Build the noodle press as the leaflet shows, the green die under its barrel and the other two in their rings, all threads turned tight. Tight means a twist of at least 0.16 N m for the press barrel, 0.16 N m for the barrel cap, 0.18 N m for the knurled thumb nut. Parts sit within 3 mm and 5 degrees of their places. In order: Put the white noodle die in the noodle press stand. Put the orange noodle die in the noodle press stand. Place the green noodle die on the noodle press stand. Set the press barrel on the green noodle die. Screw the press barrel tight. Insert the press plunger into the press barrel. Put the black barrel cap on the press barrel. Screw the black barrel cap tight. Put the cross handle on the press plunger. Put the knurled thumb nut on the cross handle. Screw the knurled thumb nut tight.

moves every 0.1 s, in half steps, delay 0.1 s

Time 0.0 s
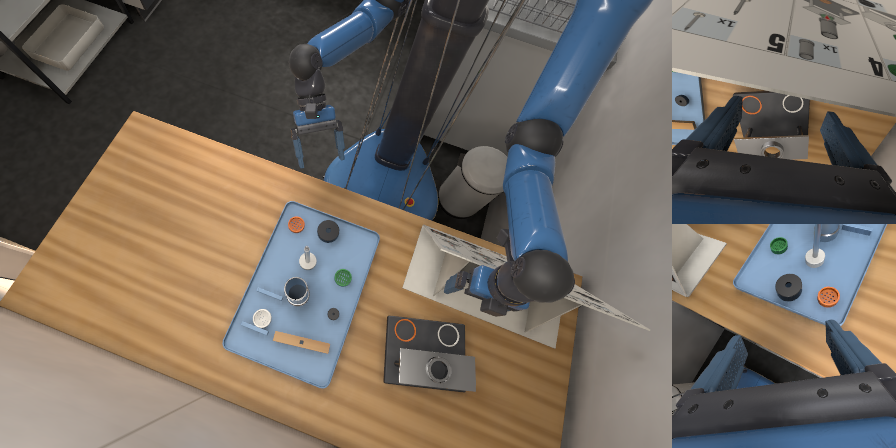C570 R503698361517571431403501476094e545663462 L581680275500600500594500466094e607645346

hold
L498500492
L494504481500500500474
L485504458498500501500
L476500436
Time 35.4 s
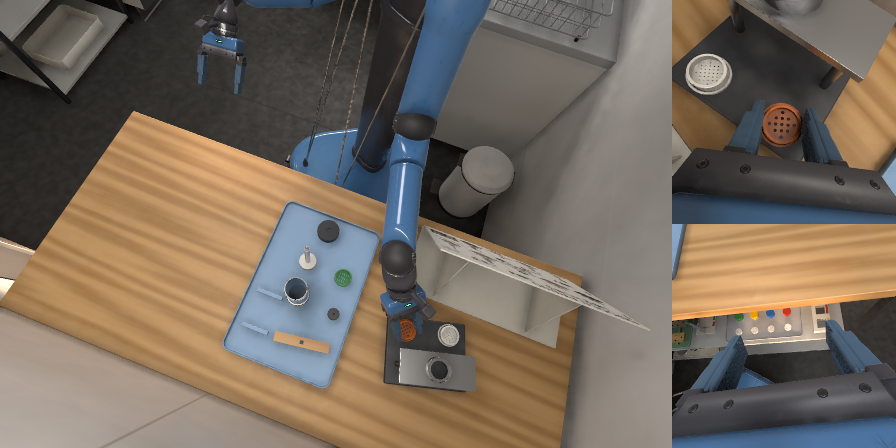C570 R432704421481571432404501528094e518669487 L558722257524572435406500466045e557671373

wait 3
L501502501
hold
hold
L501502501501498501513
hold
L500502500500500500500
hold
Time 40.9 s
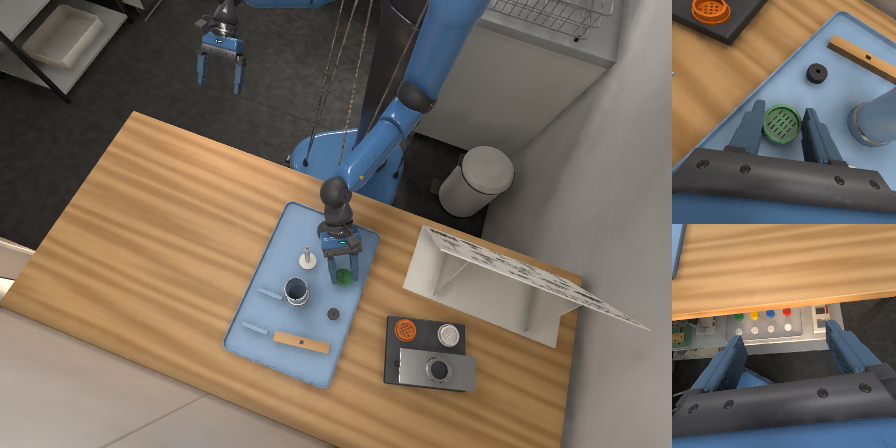C570 R431704421481571432404501528094e518669487 L520721289513564425402499482045e561674396

L551444454502478504500
L573442434502468504500
L582442424501462501500
L582440418501462499500
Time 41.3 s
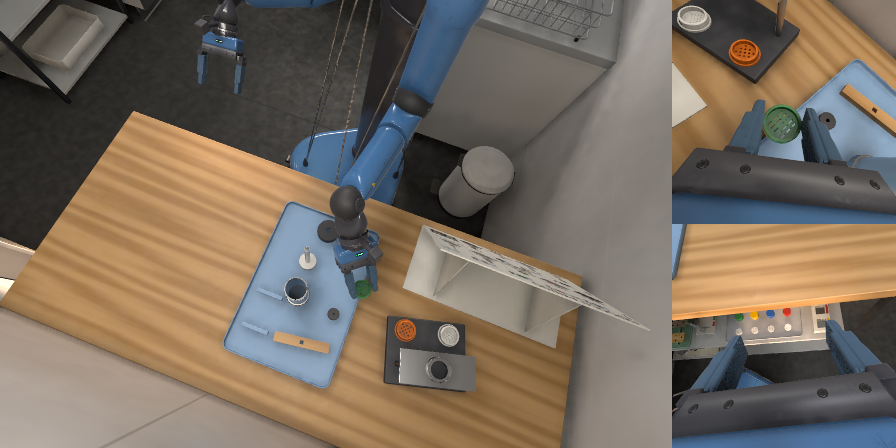C570 R432704421481571432404501528094e518669487 L534709276527566430408496461045e556673388

L578442414501464496500
L575446411501468496500
L573452410501470496500
L573462410498472496500
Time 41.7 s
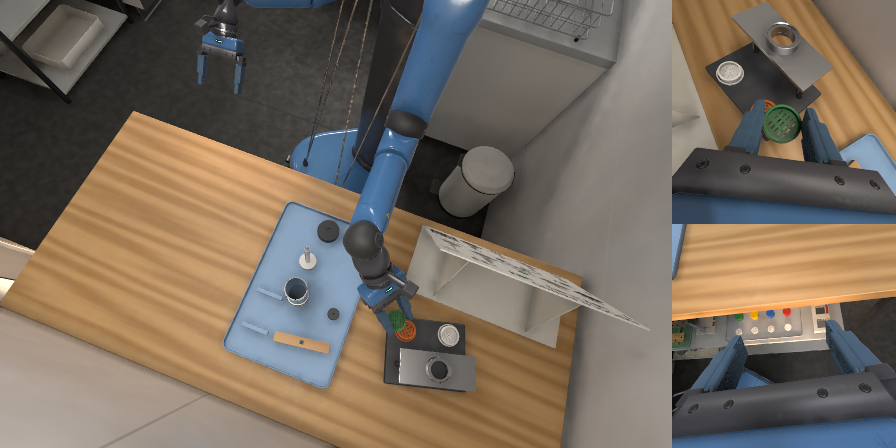C570 R431704421481571432404501528094e518669487 L551697257545566440421499439045e551669367

L568478418498478496500
L556494434499484499500
L538504456499492499500
L522508477
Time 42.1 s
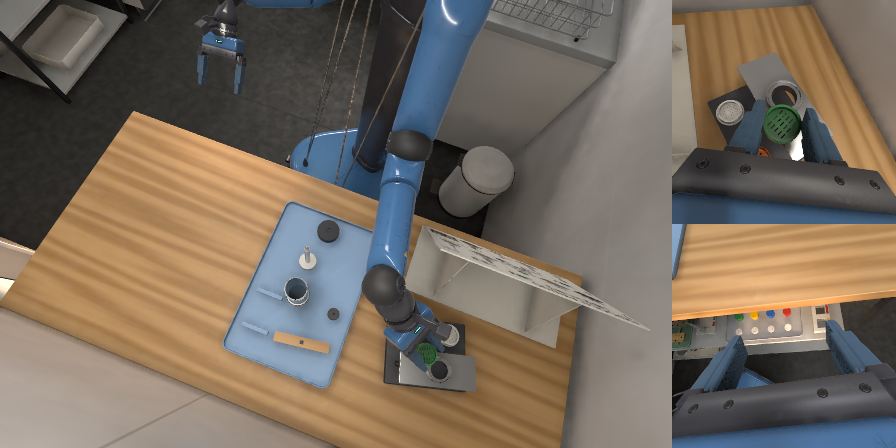C570 R432704421481571432404501528094e518669487 L564695242554565446429500430045e550662352

L507506490
L501502499
hold
hold
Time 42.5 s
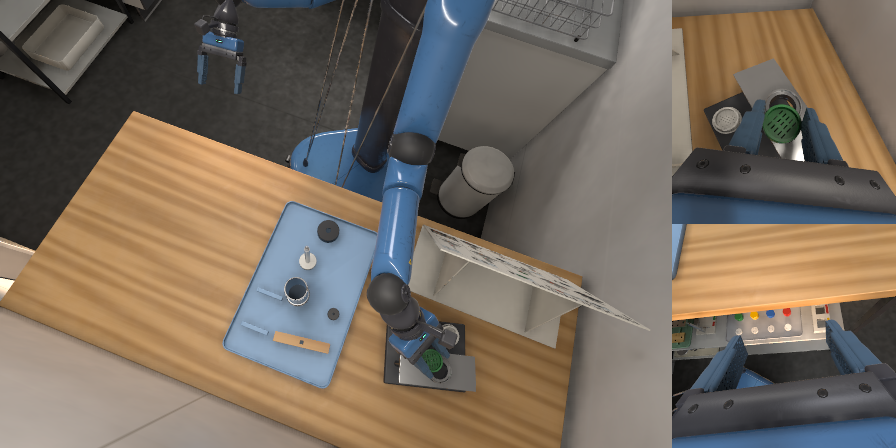C570 R431704421481571432404501528094e518669487 L565696241554564445429500430045e551662351

L508502491500498500500
L518502484
L521502481
L518502481
L514502485
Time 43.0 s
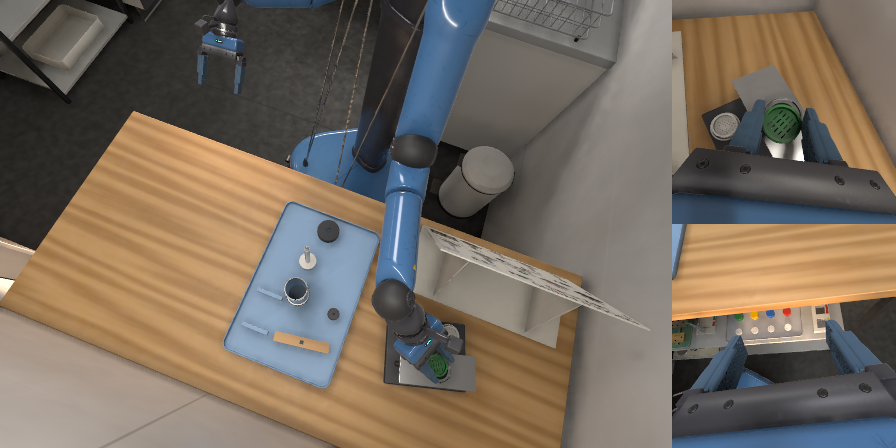C570 R432704421481571432404501528094e518669487 L568697238554564446429500429045e552660347

L508504491
L503506497
L500508500
L499506501
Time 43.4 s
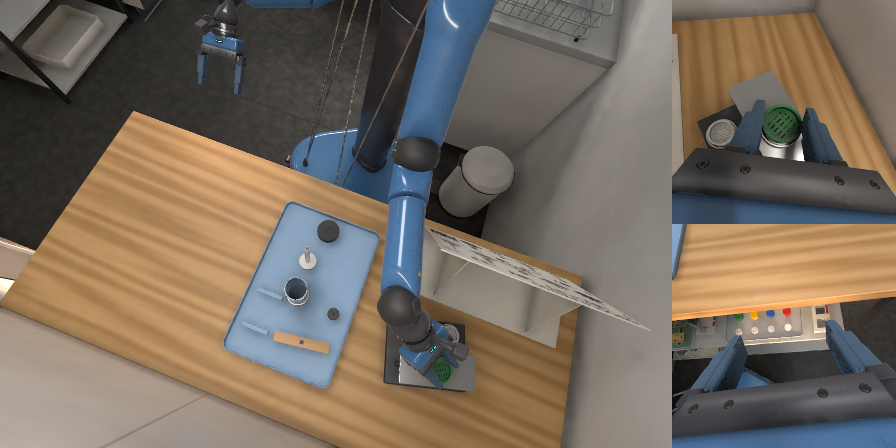C570 R432704421481571432404501528094e518669487 L570698236554564446429500429045e552659346

L499504501
hold
hold
L500502500500500500513
hold
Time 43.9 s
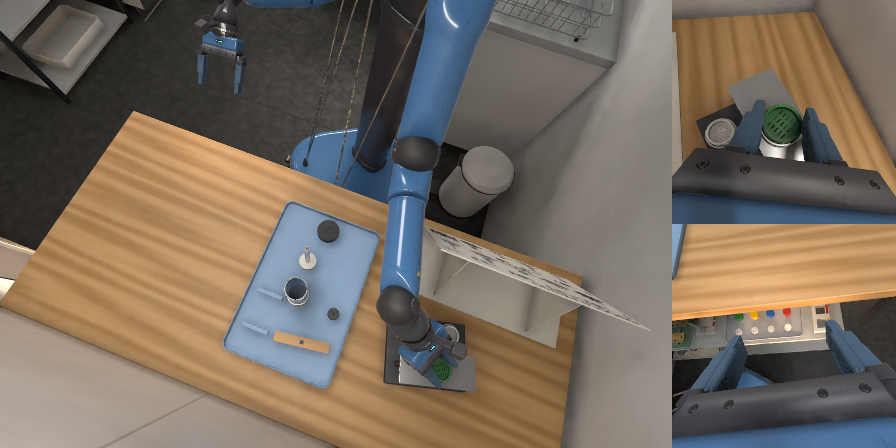C570 R432704421481571432404501528094e518669487 L570698236554564446429500429045e552659347

hold
hold
hold
hold
hold
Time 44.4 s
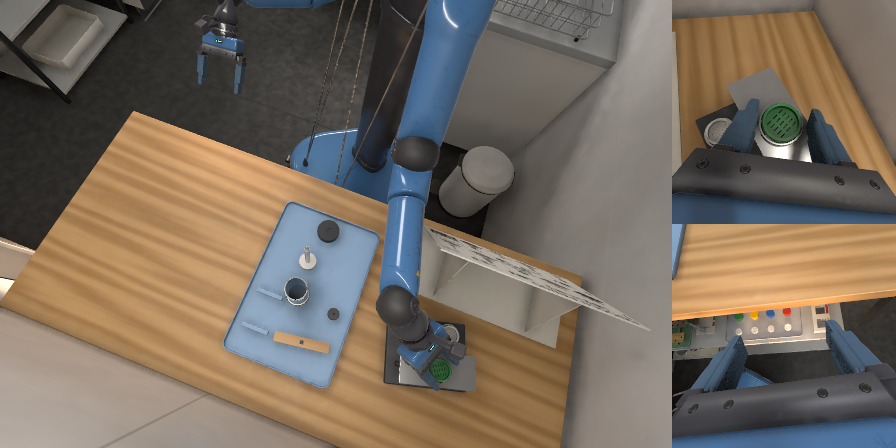C570 R431704421481571432404501528094e518669487 L569699236554564446429500429058e552659347

L501498501
hold
hold
hold
L497494503
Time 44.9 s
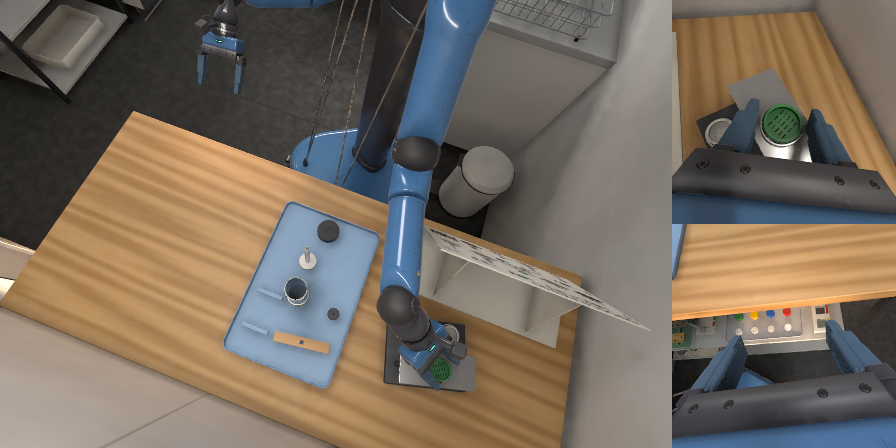C570 R432704421481571432404501528094e518669487 L570699236554564446429500429058e552659347

L490488507500498503500
L475480518496490510500
L458474527492480520517
L431478536489462539500
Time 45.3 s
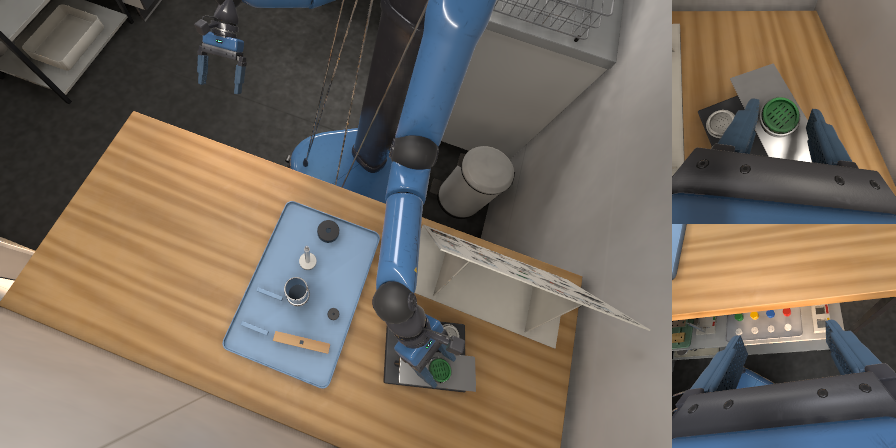C570 R432704421481571432404500528094e518669487 L564695240553567448435492424058e550660348

L407486544485446554500
L398492547484438559500
L398498550486434558500
L398500550491432557500
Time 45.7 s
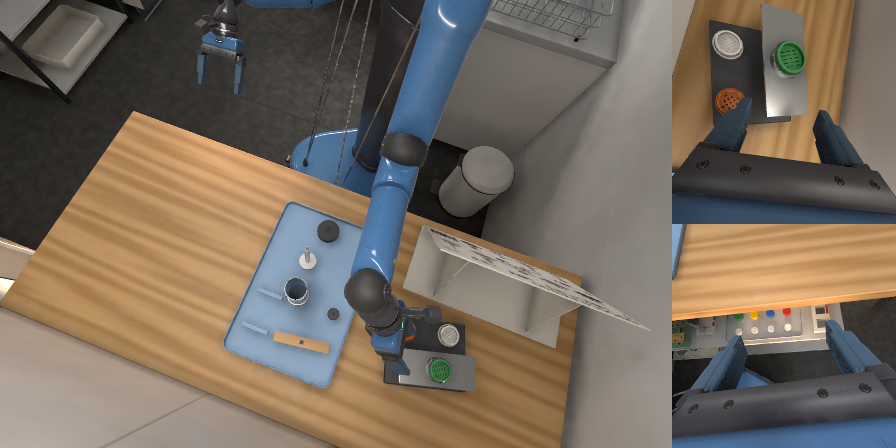C570 R431704421481571432404501528094e518669487 L543693250542582460484464408075e544659348

L397500552493430554500
L397496555497428550500
L399496556502428548500
L399496556504428545500
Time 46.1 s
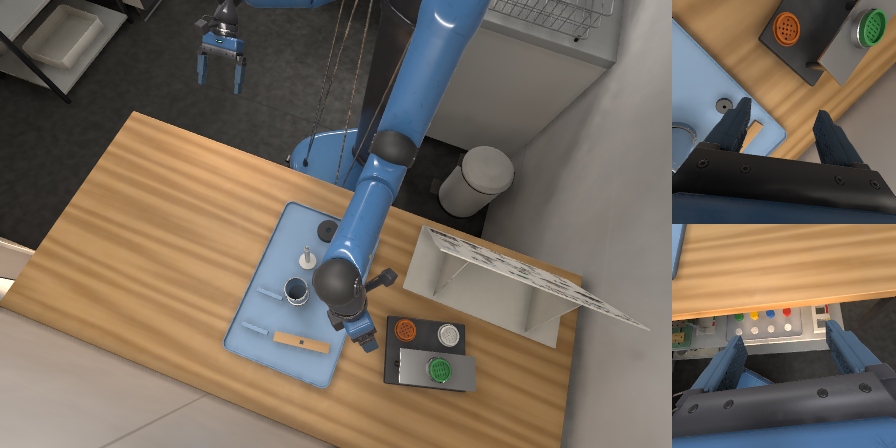C570 R432704421481571432404501528094e518669487 L521692262525594475546466418075e538656347

L399496559507426539500
L402496561511424535500
L406498560515426531500
L417504551515434525500
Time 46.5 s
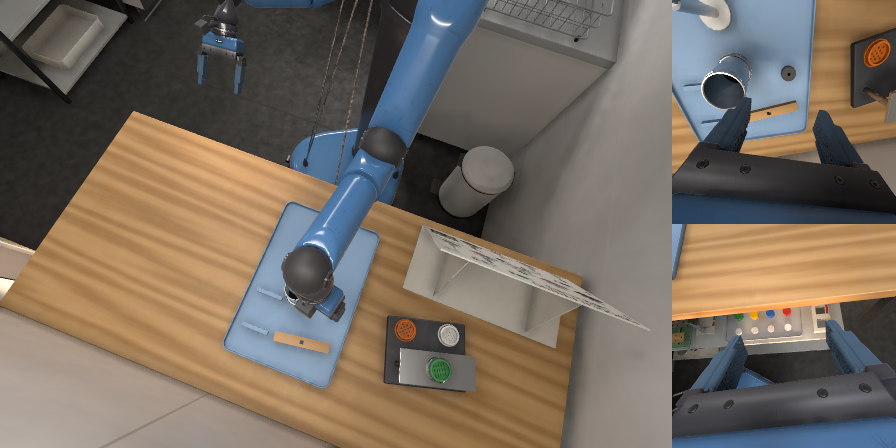C570 R432704421481571432404501528094e518669487 L499692275508599492589489456075e533654346

L434512542513446518500
L460520528510466512500
L479522513504484507500
L493514504
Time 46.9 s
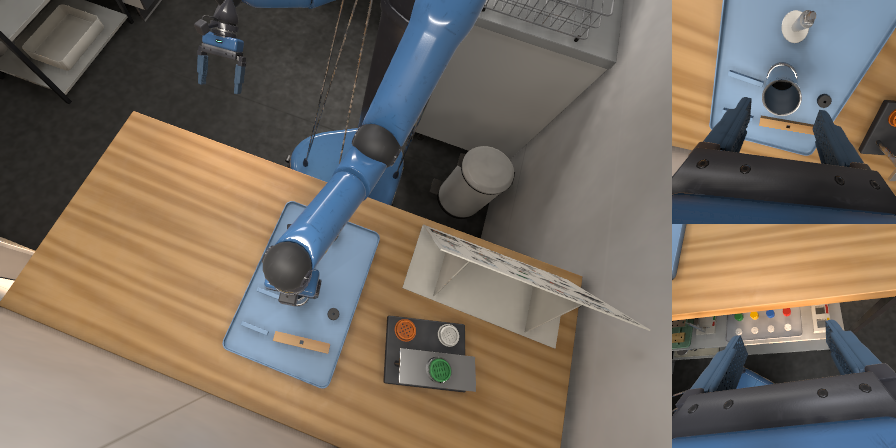C570 R431704421481571432404501528094e518669487 L489695281500600500598500482075e530654347

L499504501501498501500
hold
hold
L501512501
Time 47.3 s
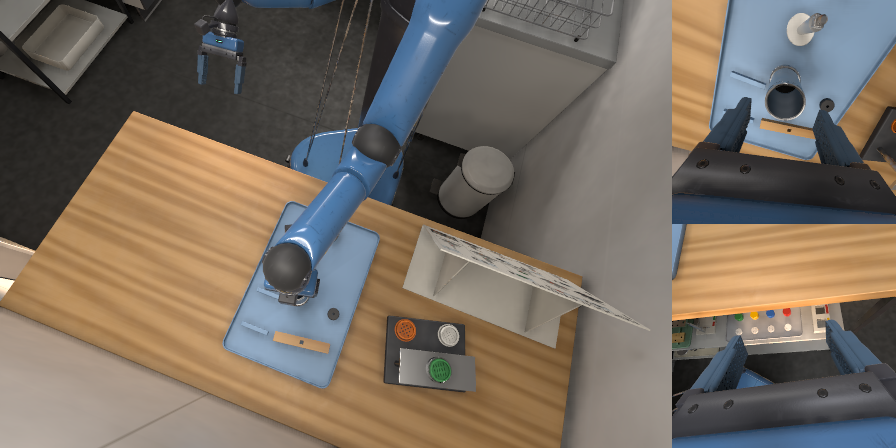C570 R432704421481571432404501528094e518669487 L489696281500600500599500483075e530654347

L502526504
L502536504
L501542501
L501540501
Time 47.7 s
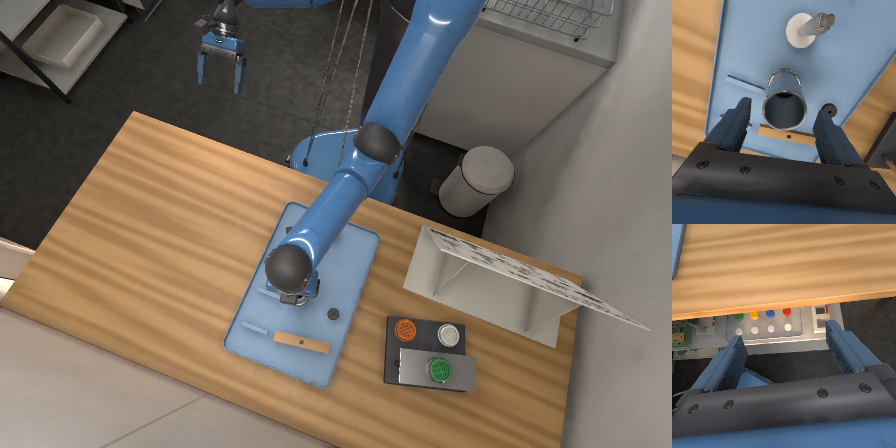C570 R432704421481571432404501528094e518669487 L489704282500600500599500483075e531655348

L501534501500500500460
L500522500500500500460
L500512500500500500460
hold
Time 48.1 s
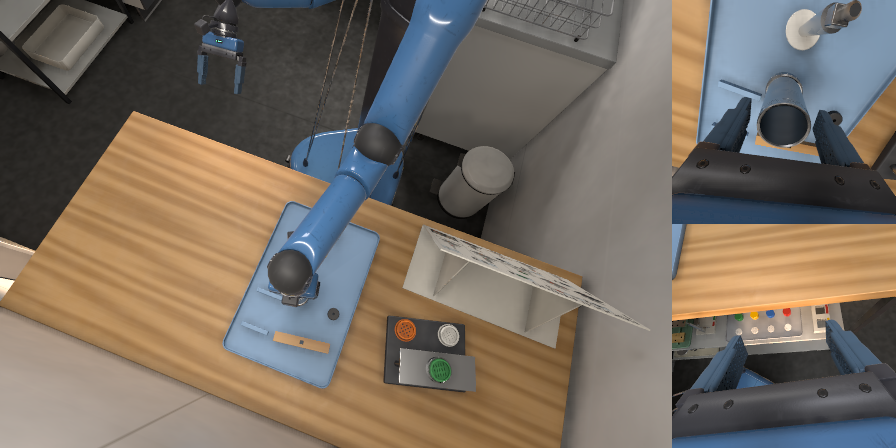C570 R431704421481571432404501528094e518669487 L489709282500600500599500483075e532656349

hold
L500500500500500500460
L500500500500500500460
L500500500500500500490
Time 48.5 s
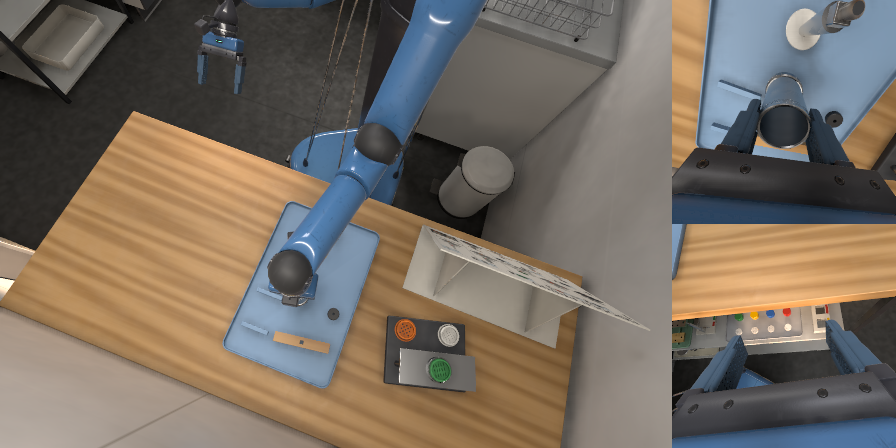C570 R432704421481571432404501528094e518669487 L489709282500600500599500483054e532656349

L500500500500500500490
L500500500500500500490
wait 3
L500480500
L501462499500498500500
L508452491499486501500
L521450481497470500500
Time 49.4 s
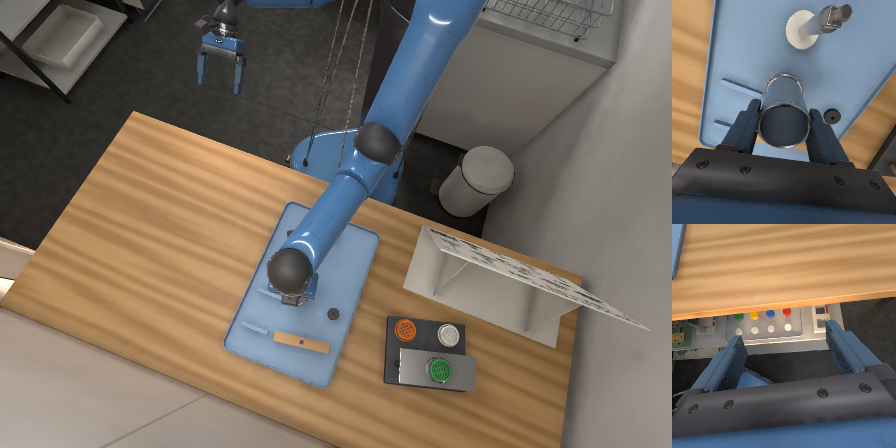C570 R431704421481571432404501528094e518669487 L489704281500600500599500485054e532655348

L537450460496446502500
L552452444496422504500
L559456440496412504500
L562460440496412504500
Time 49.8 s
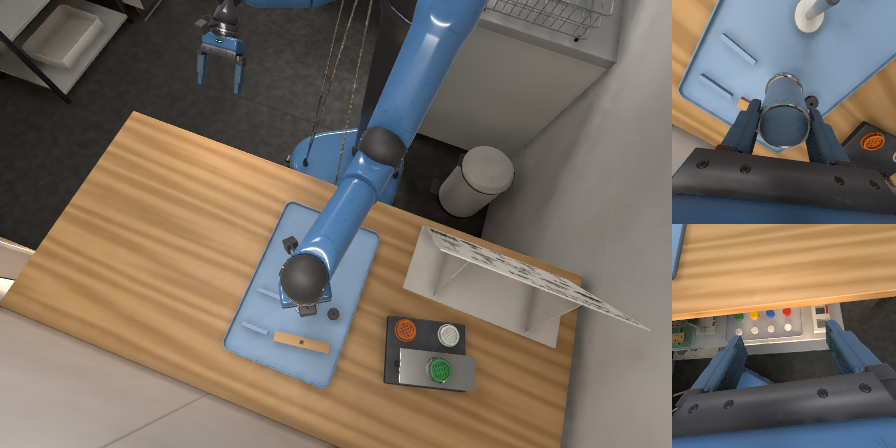C570 R431704421481571432404501528094e518669487 L498694272498600497595503532054e535652342

L563464441497412506500
L564464443497412506500
L566464447497412506500
L569464449499412507500
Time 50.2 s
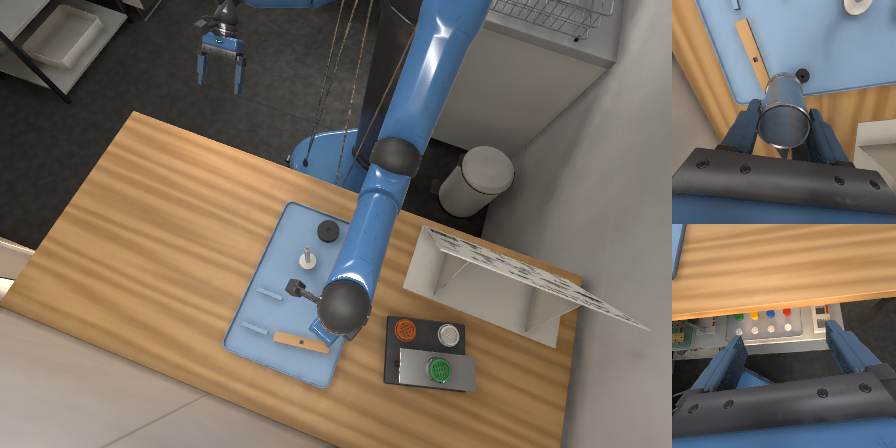C570 R431704421481571432404501528094e518669487 L512686259497600494553507584054e540648335

L573468456500412506500
L576468459500412506500
L578470466502412507500
L581474475503412506500
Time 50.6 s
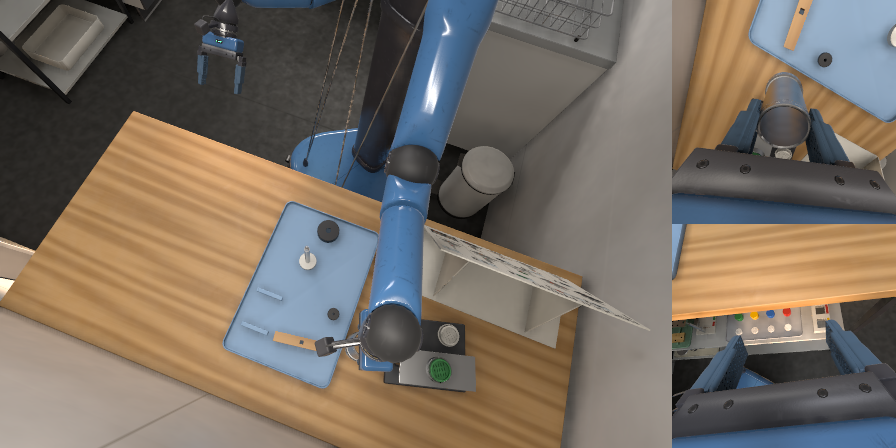C570 R432704421481571432404501528094e518669487 L529679249497600492488507599054e548643328

L586476481504410504500
L587478488506410503500
L589482493507412501500
L589488495507414501500
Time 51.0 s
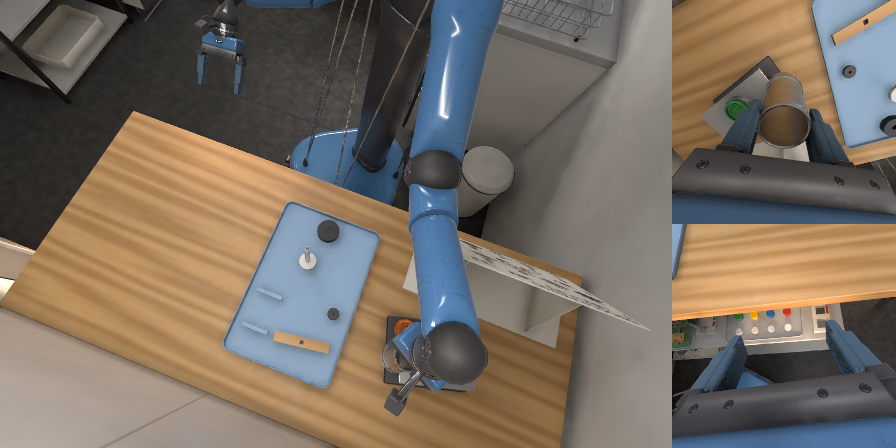C570 R432704421481571432404501528094e518669487 L548675245499600495427502569054e556639324

L580498493506424500500
L568504489504440498500
L543508489503464500500
L521508489501486499500
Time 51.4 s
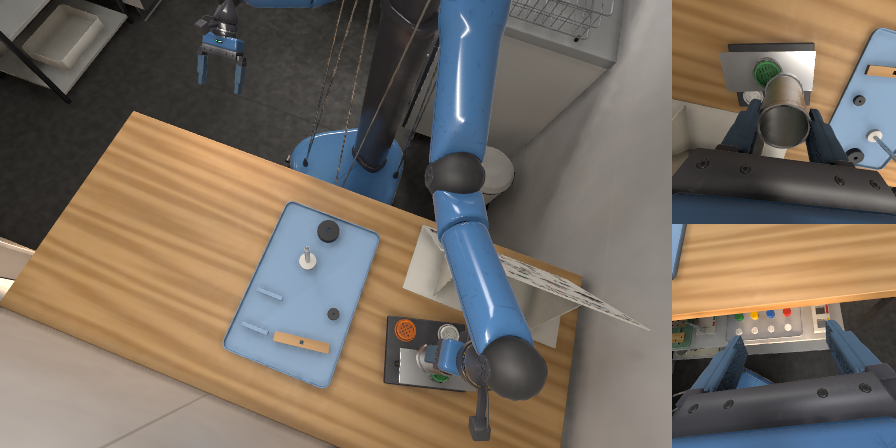C570 R432704421481571432404500528094e518669487 L565675243500600499403500523054e563636321

hold
L499498499500498500500
L499498501
hold
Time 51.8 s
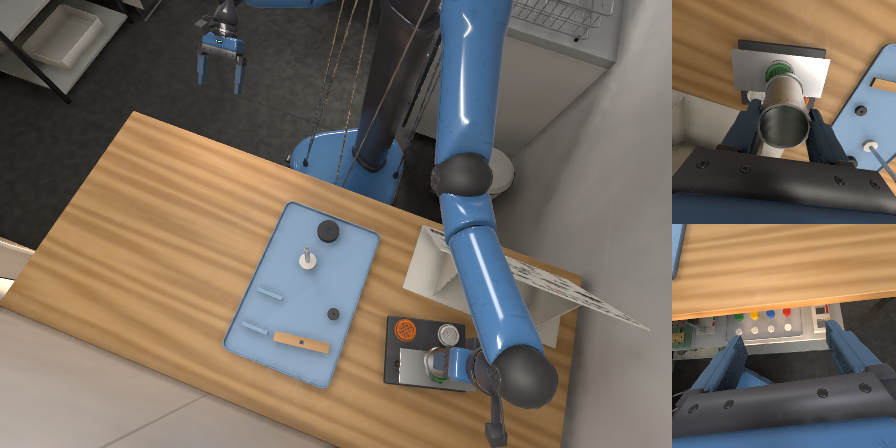C570 R431704421481571432404501528094e518669487 L566676242500600500402500519054e563635320

hold
hold
L503498494
L505500486
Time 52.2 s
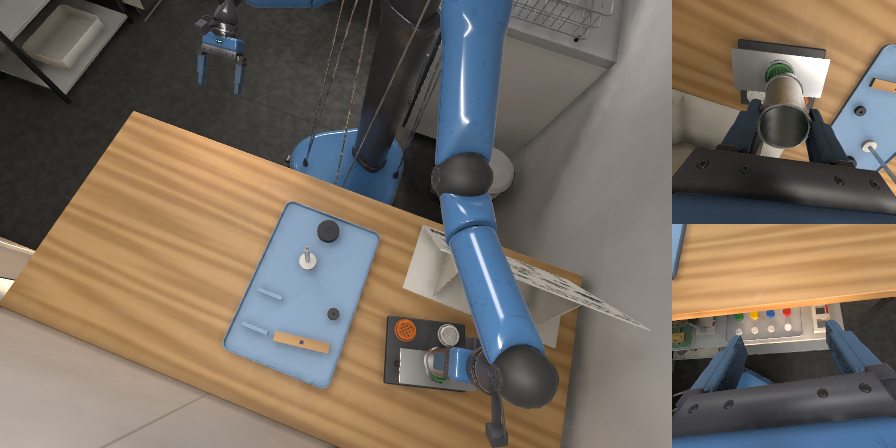C570 R432704421481571432404500528094e518669487 L566677242500600500402500519054e563634320

L508500483
L508502483
L507502487
L504504493499502501500
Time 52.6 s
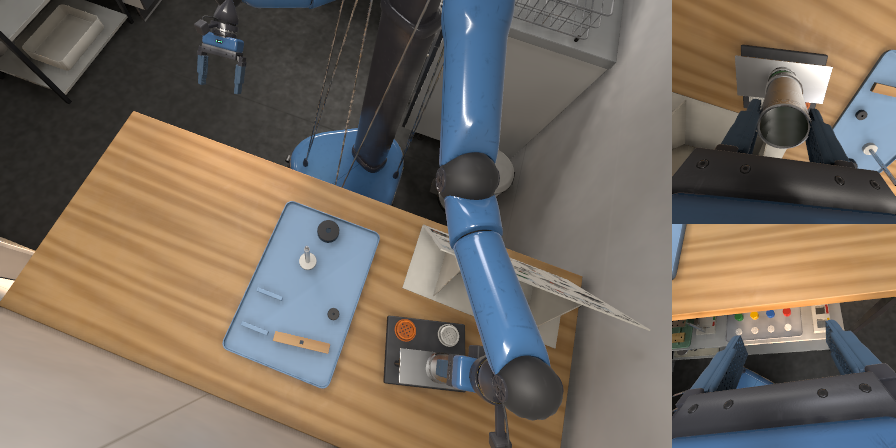C570 R432704421481571432404501528094e518669487 L568678238500600500402500519054e564630317

L501508499
L500512500
L499512501
L499512501
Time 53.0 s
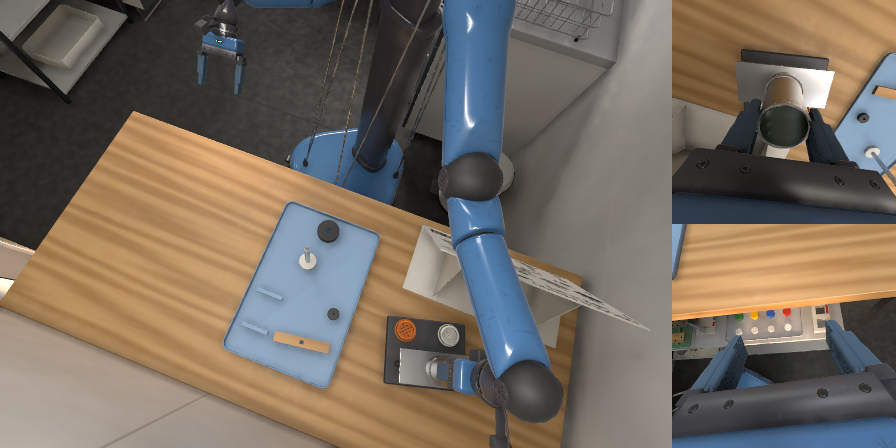C570 R432704421481571432404501528094e518669487 L568680237500600499402500520054e565630317

L501510501
L501508501
hold
L500500500500500500500
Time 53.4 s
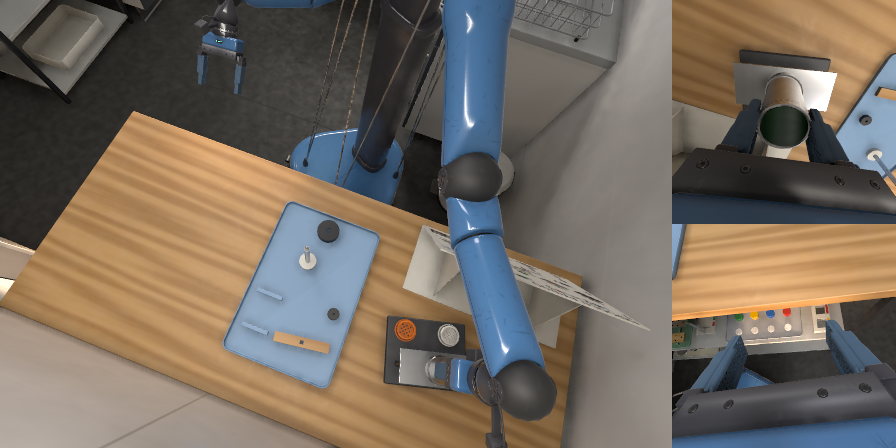C570 R431704421481571432404501528094e518669487 L568682238500600499402500520054e564630318

hold
hold
L501500501500534500500
L501500501500570500500
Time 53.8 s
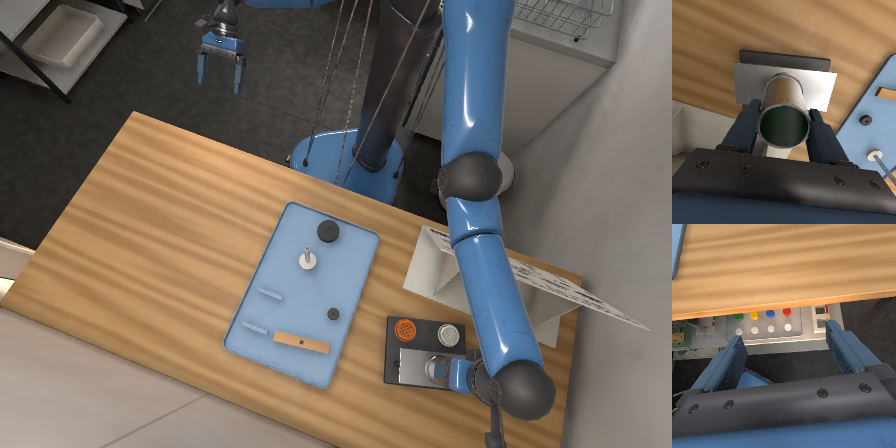C570 R432704421481571432404501528094e518669487 L568682238500600499403500524054e564630318

L500500500500592500500
L500500500499606499500
L501500499499612499500
L501500499499614499500
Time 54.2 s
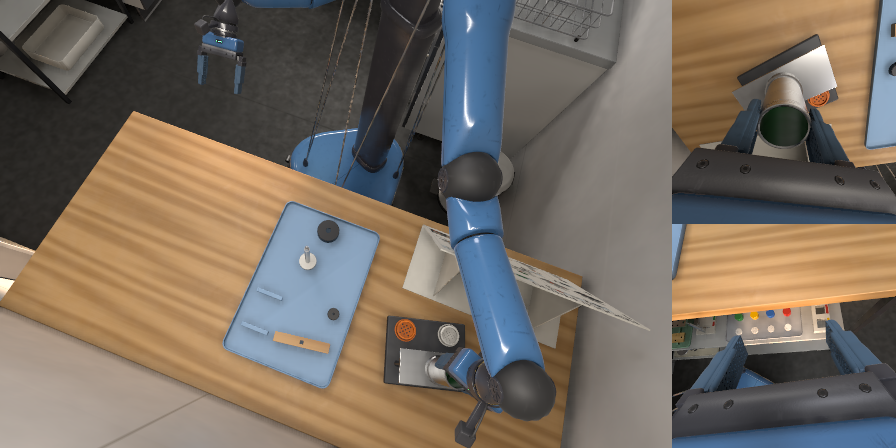C570 R432704421481571432404501528094e518669487 L568682238499600500444500583054e565630317

L501500499499614499500
L501500499499614499500
L501500499499614499500
L500500497499614499500
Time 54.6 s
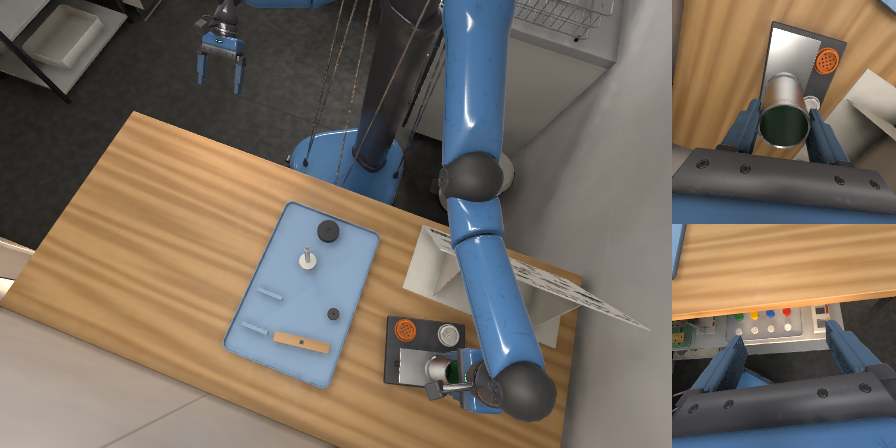C570 R431704421481571432404501528094e518669487 L568682238499600500528500596054e565630317

L500500497497614500500
L500500497499614501500
L499500499499614501500
L499498499499614501500
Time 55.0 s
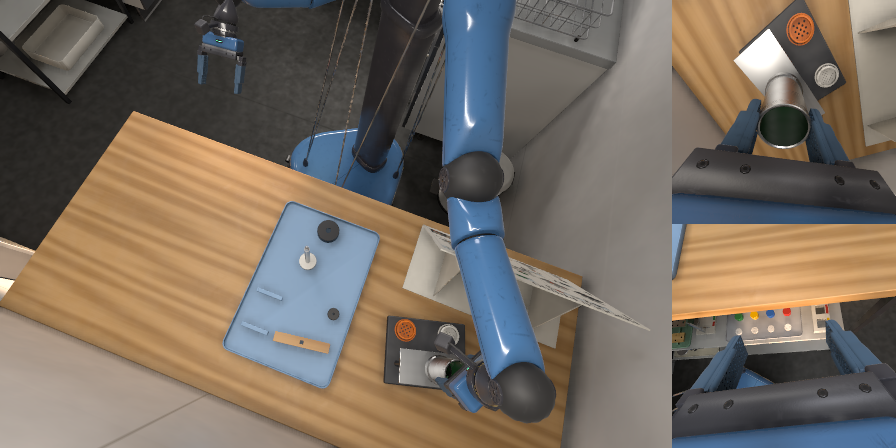C570 R431704421481571432404501528094e518669487 L568683238500600501591500540054e564629317

L499498499499614501500
L499498499499614501500
L499498499499614501500
L499498499499614501500
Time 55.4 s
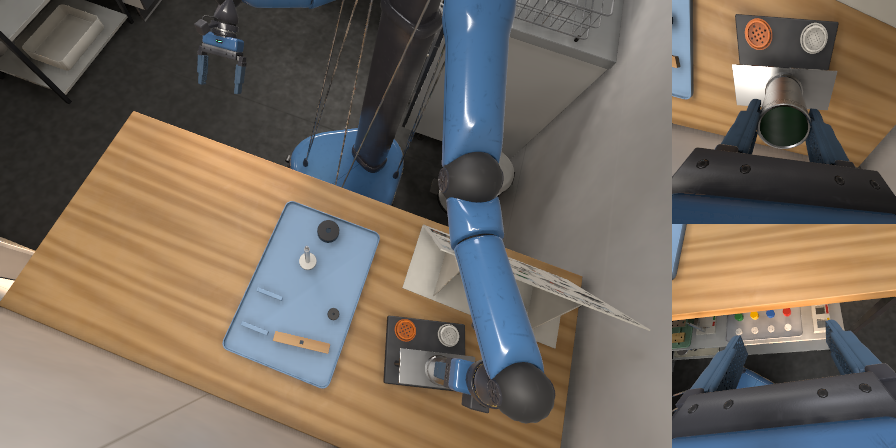C570 R432704421481571432404501528094e518669487 L568683238500600500590500456054e564629317

L499498499500614500500
L500498500500612500500
L499498501500612500500
L499498501500614500500
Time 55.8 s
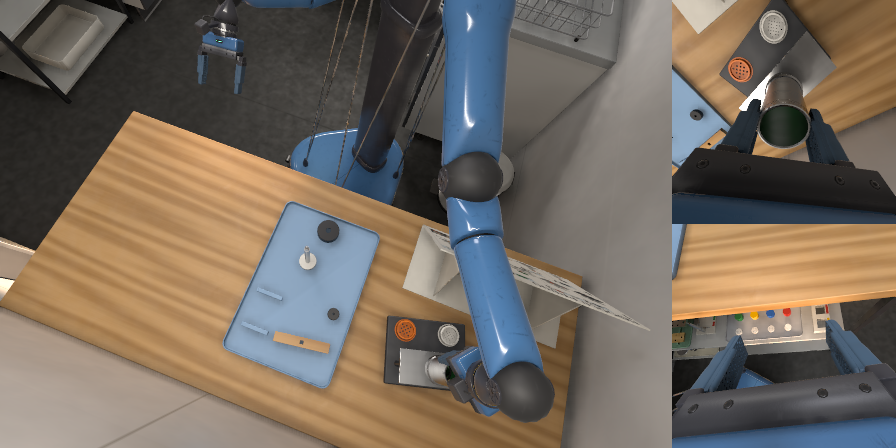C570 R432704421481571432404500528094e518669487 L568683238500600500525500403054e564630317

L499498501500616500500
L499498501500614500500
L500498500500614500500
L500498500500610500500
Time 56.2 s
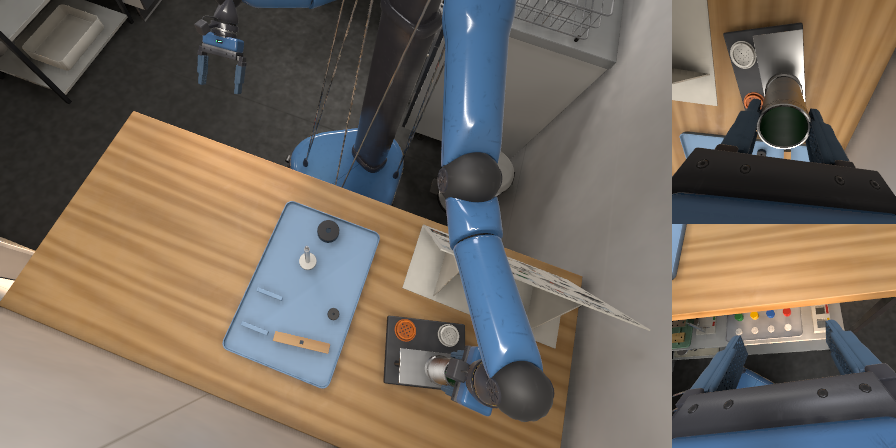C570 R432704421481571432404500528094e518669487 L568683238500600500441500419054e564630317

L500498500500594500500
L500498500500572500500
L500498500500540500500
L500498500500514500500
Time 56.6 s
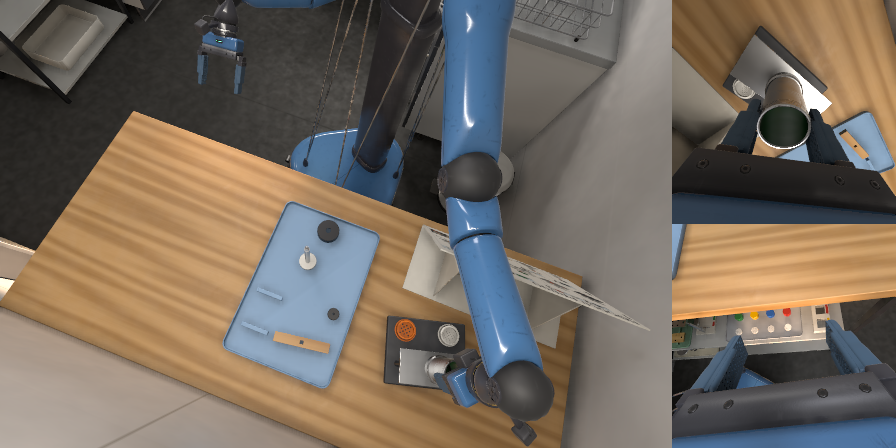C570 R432704421481571432404501528094e518669487 L568683238500600500405500470054e564630317

hold
hold
L500500500500500500510
L500500500500500500509
hold
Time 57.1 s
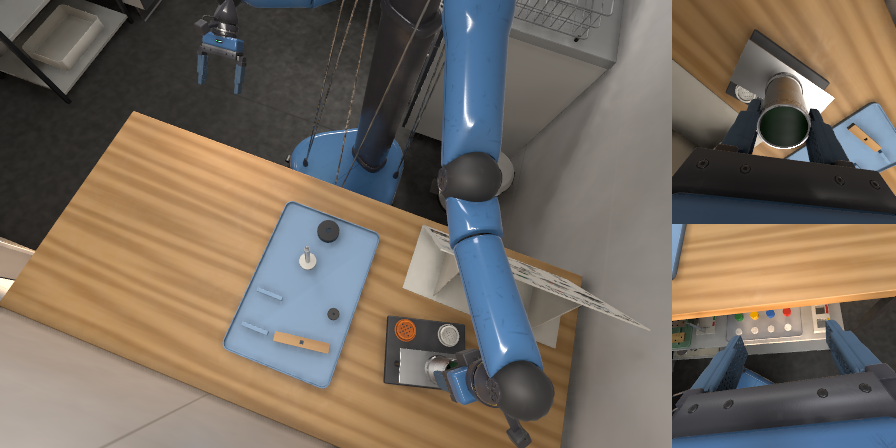C570 R432704421481571432404501528094e518669487 L568683238500600500404500473054e564630317

hold
L500500503500494500500
L500500503500466500500
L500500500500434500500
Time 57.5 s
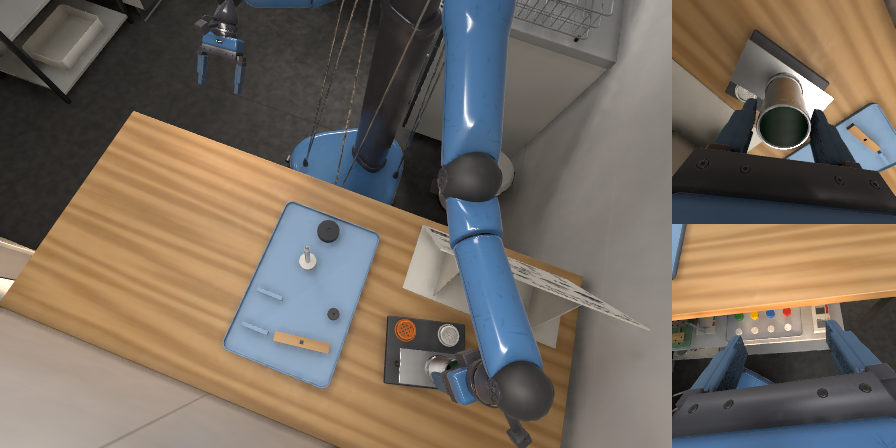C570 R432704421481571432404501528094e518669487 L568683238500600500405500468063e564630318

L500498500500408500500
L500498500500392500500
L500500500500388500500
L500500500500388500500
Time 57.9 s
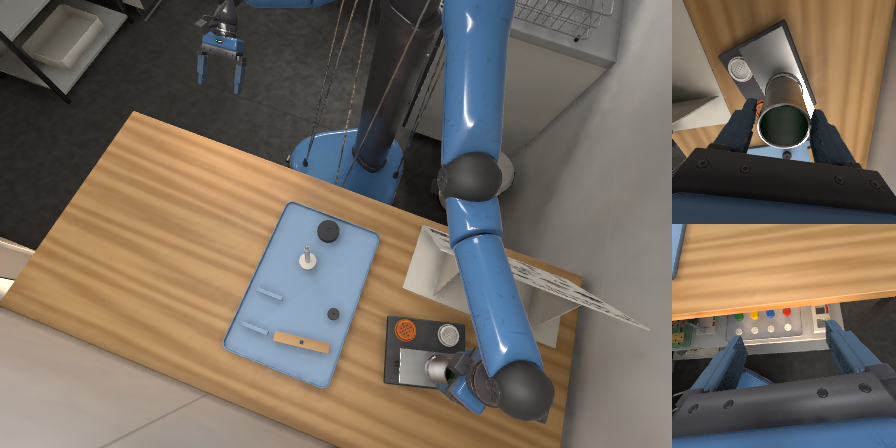C570 R432704421481571432404501528094e518669487 L568683238500600500451500413063e564630317

L500498500499386501500
L500498500499386501500
L501498501500386500500
L500498500501386501500
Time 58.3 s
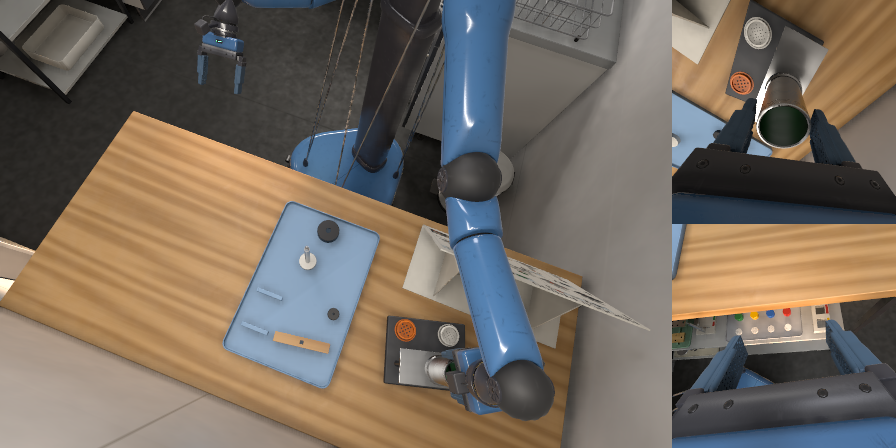C570 R432704421481571432404501528094e518669487 L568683238500600499534499406063e564630318

L500500500501386501500
L500500500500386500500
L500498500500386500500
L500498500500388500500
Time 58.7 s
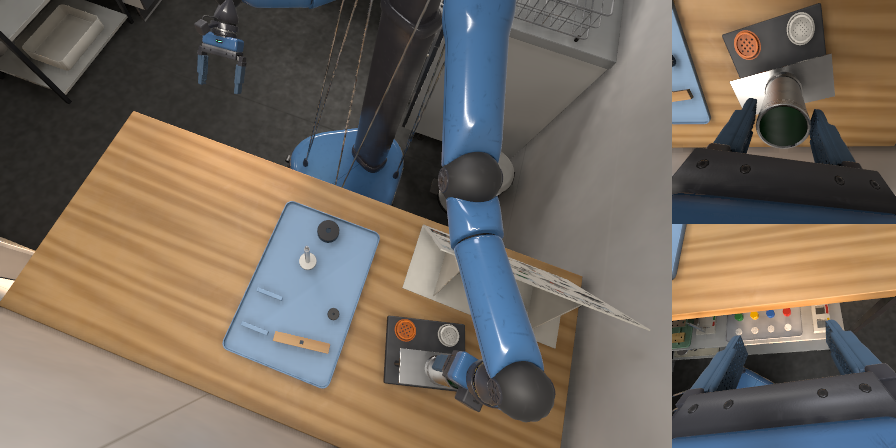C570 R432704421481571432404501528094e518669487 L568683237500600500594500466063e564630317

L500498500500386500500
L500500500500386500500
L500500500499386501500
L500498500499386501500
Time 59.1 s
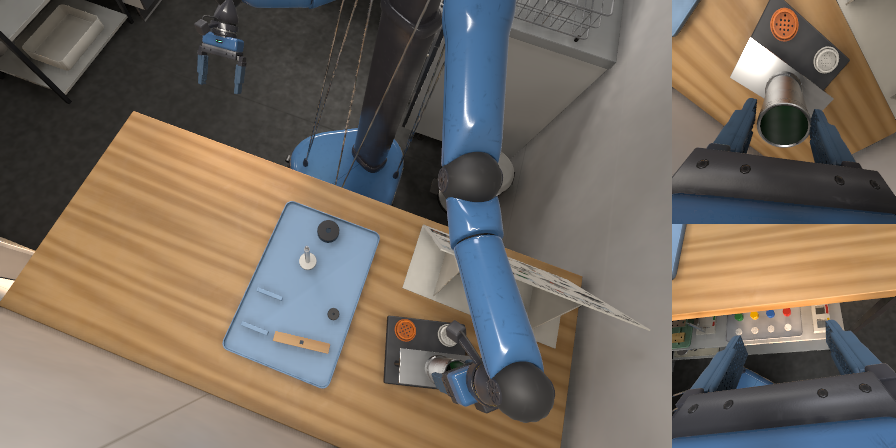C570 R432704421481571432404501528094e518669487 L568683237500600500586500550063e564630317

L500498503500386500500
L501500501500386500500
L500500500500386500500
L500500500500386500500
